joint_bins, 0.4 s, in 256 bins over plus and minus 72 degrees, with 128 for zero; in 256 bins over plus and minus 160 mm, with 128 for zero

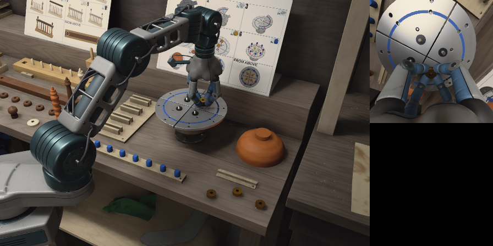R joints 15 -45 41 58 1 81 -1, 643 202 132, 1 0 -100, 86 51 1, 19, tips 0 -20 156, 19 0 156, 0 18 157, -19 0 157. Torso joints 572. Base. Camera 306 -744 786, 22 77 -60, 96 -28 0

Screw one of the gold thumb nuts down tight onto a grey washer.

124 133 126 131 126 127 212 7 128 128 128 129 129 129 128 128 128 128 129 128 128 128 128 128
